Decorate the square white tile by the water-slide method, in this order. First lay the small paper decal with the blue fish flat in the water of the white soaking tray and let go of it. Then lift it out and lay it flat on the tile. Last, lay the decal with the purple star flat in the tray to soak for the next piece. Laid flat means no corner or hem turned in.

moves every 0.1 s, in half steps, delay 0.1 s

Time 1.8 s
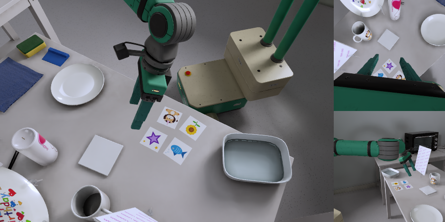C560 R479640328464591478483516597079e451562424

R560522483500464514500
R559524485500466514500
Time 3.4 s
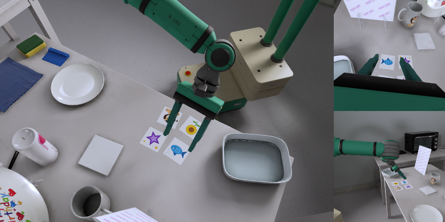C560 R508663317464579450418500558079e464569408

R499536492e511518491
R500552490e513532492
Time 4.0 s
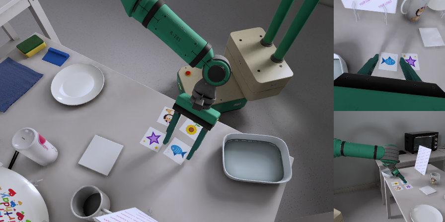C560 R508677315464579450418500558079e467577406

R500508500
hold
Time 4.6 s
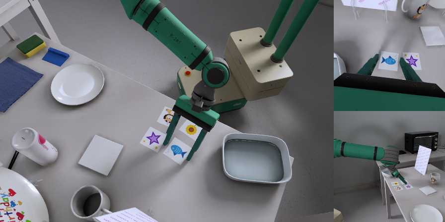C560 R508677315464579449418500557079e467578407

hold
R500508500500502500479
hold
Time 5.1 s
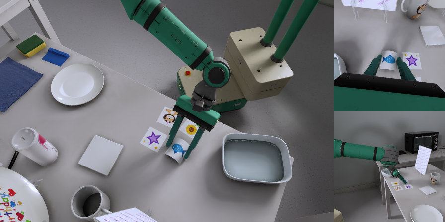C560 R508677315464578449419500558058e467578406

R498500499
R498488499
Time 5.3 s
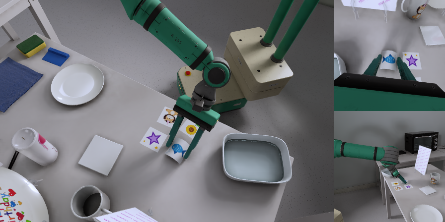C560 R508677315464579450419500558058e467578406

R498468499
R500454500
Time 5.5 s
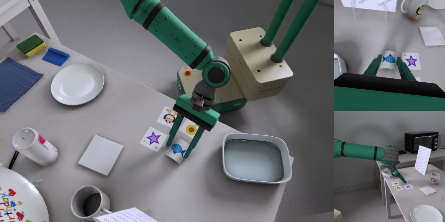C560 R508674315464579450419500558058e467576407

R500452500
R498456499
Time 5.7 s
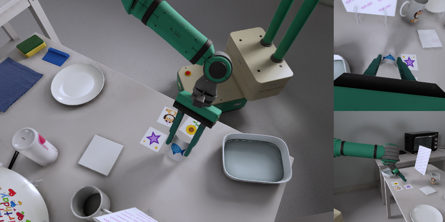C560 R508669315464579450419500558058e466573407

R498468499
hold
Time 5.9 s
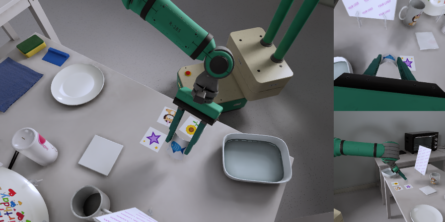C560 R508666315464579450419500558058e465571407

hold
hold
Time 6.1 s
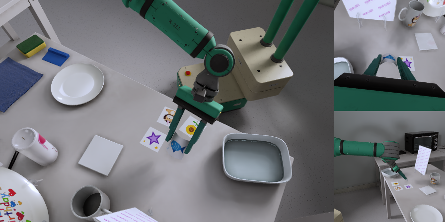C560 R508665315464579450419500558058e465570407

R513482499500496500500
R527466497500494500500e505472489
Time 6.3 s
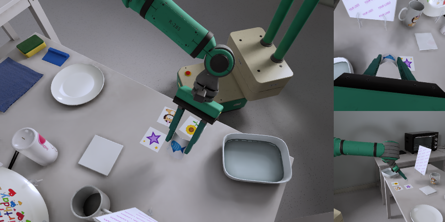C560 R509664315465579449418500557058e465570407

R546458493500488500500
R565462491500478500500
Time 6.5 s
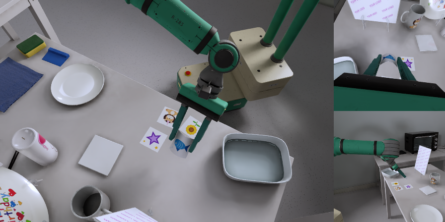C560 R514659314467579448416500554058e466566405

R575474491500472500500
R583486489500468500500
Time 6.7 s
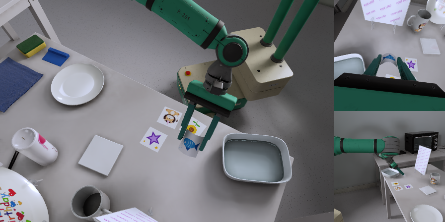C560 R520657314471578445412500547058e467565405

R583494489500466500500
R582498491500464500500e517490483
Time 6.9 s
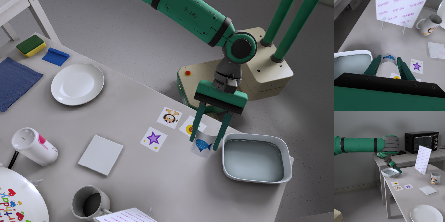C560 R531656312479578442406500533058e470563402

R580500490498464499500e516488484
R580500490498464499500
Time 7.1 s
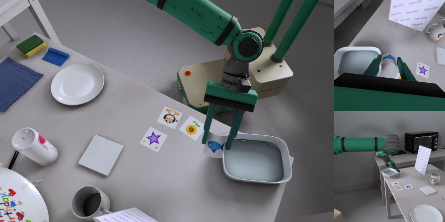C560 R540656311487578439402500520058e472562399

R582500491500464500500
R585500491500466500500
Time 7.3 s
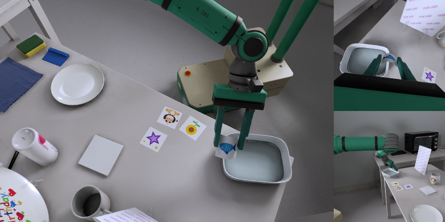C560 R548656310495578438400499507058e474561397

R585504491500470497500
R579510492500474497500
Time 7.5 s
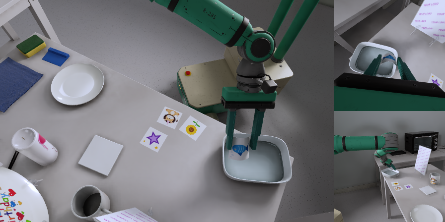C560 R558656309503578438400500496058e477561395

R565516494500482500500
R548518494500492500500
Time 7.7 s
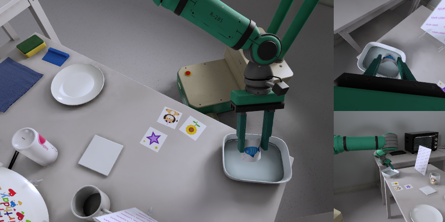C560 R565658308507578438401500488058e481563392

R527510497
hold
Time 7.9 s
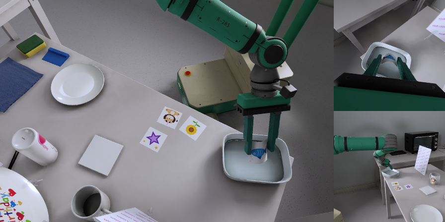C560 R568659308508578438401500487058e483564391

R500500500500498500500
hold
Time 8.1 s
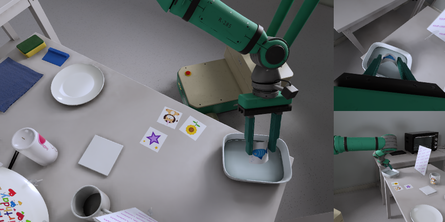C560 R568659308508578438401500487058e483564391

hold
R500520497
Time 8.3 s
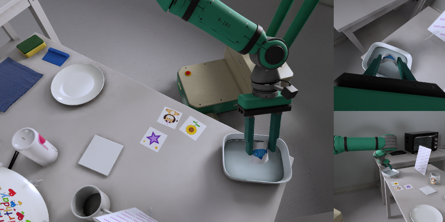C560 R568659308508578438401500487058e483564391

R502540494
R502550494
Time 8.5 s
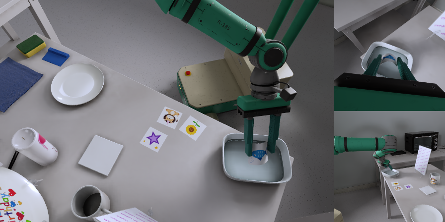C560 R569664307508578438401500486058e484567390

R500548493
R499544494e509530497
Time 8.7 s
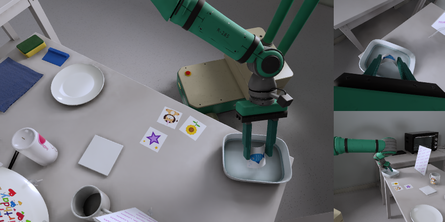C560 R569669306508578438401500486058e485571390

R500538497e508524499
R500530500e506520499
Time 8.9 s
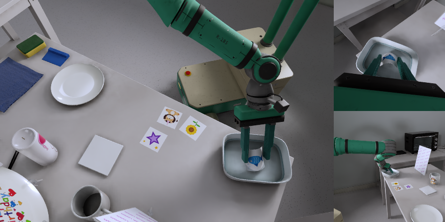C560 R568672306508578438401500486058e486573390

R500522500e504516501
hold
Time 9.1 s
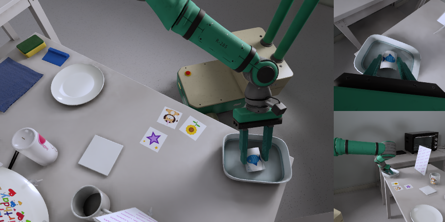C560 R568675306508578438401500486058e486575390

R500504500
R503500500
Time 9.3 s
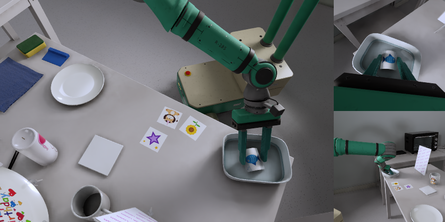C560 R568676306508578438401500487058e486576390

hold
hold
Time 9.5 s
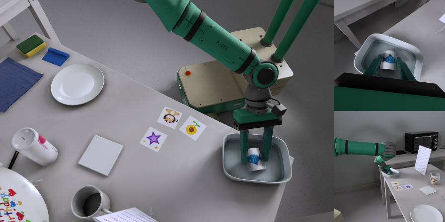C560 R570676306508578438401500486058e487576390

R497498500
R494498498500502500521
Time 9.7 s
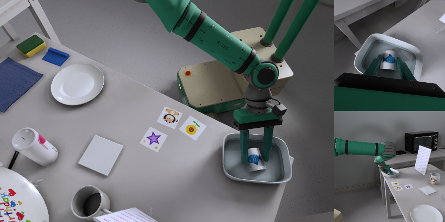C560 R569676306508578438401500486058e487576390

hold
hold
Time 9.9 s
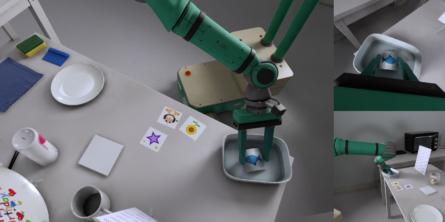C560 R568676306508578438401500487079e487576390

R502500501
R503486502
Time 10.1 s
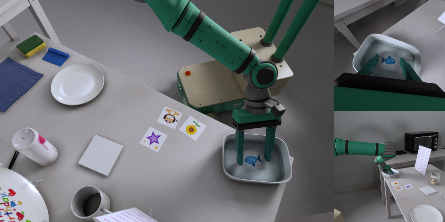C560 R568676306508578438401500487079e487576390

R502462501
R499444504
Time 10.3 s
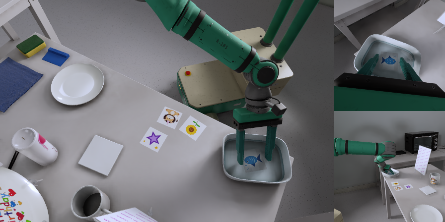C560 R569673306508578438401500487079e486574390

R498440510
R498454513
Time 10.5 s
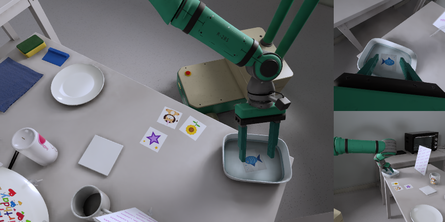C560 R568666307508578438401500487079e484569390

R501476506
hold
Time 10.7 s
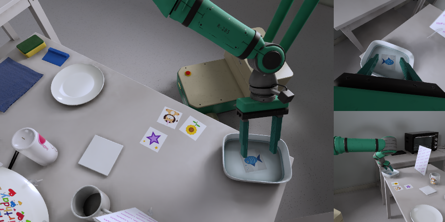C560 R568663308508578438401500487079e484567391

R500500500
hold
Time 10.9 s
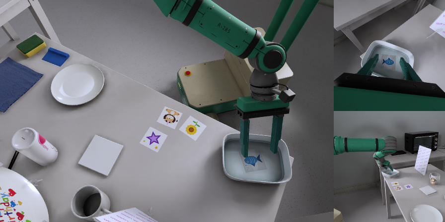C560 R569663308508578438401500487079e484567391

R500512497
R500534493500498500500
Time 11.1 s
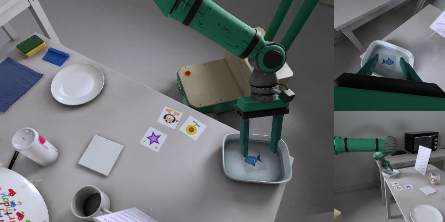C560 R568663308508578438401500487079e484567391

R501552488
R502554490498498499500
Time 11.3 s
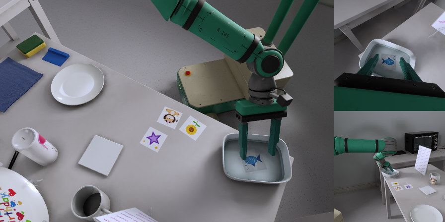C560 R569670306508578438401500486079e485572390

R502546494498498499500
R500536497
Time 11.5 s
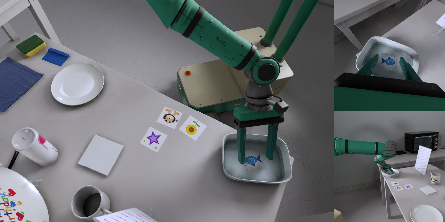C560 R569675306509578438401500485079e486576391

R500524500
hold
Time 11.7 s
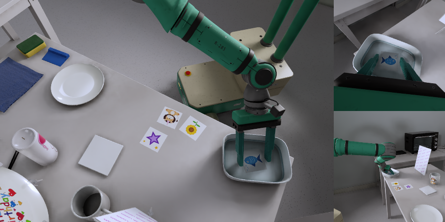C560 R569676305509578438401500485079e486577391

hold
R499512502503500500494
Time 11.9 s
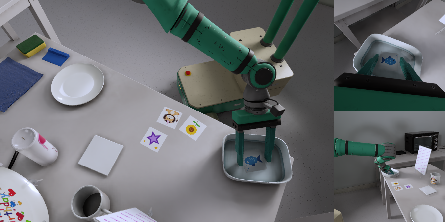C560 R569676305509577437401500485079e486578391

R499510502
hold
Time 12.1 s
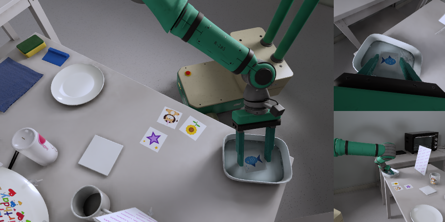C560 R569676305509578438401500485074e486577391

hold
R500510500502500501494
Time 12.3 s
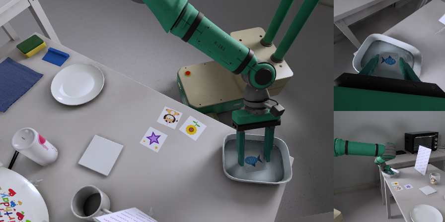C560 R569676305509578438401500485073e486577391

hold
R499508502503500500496
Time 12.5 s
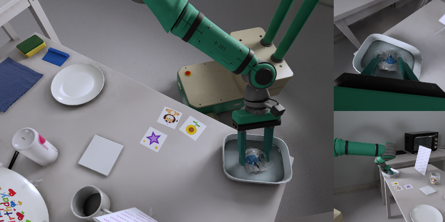C560 R569676305509578438401500485067e486577391

hold
R499508502502500501494
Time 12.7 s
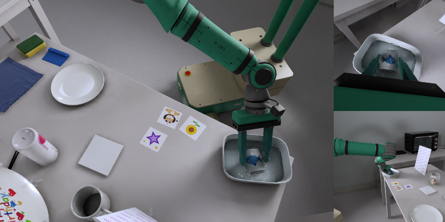C560 R569676305509578438401500485063e486577391

hold
R499506502
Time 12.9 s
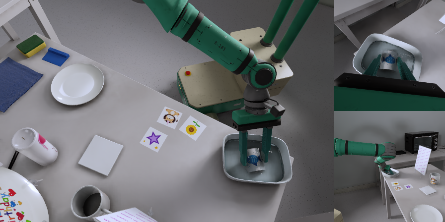C560 R569676305509578438401500485057e486577391

R499500502e502490497
R499490502e501484496
